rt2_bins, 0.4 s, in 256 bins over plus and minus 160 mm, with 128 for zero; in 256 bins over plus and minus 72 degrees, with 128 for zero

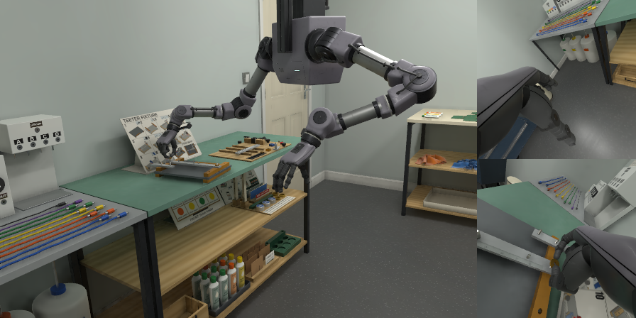R 516 -420 66, 0 6 -100, 87 49 2, 5, tips 15 31 108, 22 59 110, 5 44 63, -12 42 56, -28 40 51. L 321 390 133, 0 0 -100, -100 0 0, 96, tips 15 12 123, 26 -105 124, 5 -106 125, -16 -106 122, -40 -102 103. Base. Camera 956 1407 541, -39 -88 -26, -91 42 -4

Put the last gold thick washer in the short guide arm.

0 128 128 120 128 128 128 255 129 127 128 128 128 128 128 129 128 128 129 128 128 129 128 128 128 128 128 128 128 0 128 128 128 128 128 128 128 128 128 128 128 128 128 128 128 128 128 128
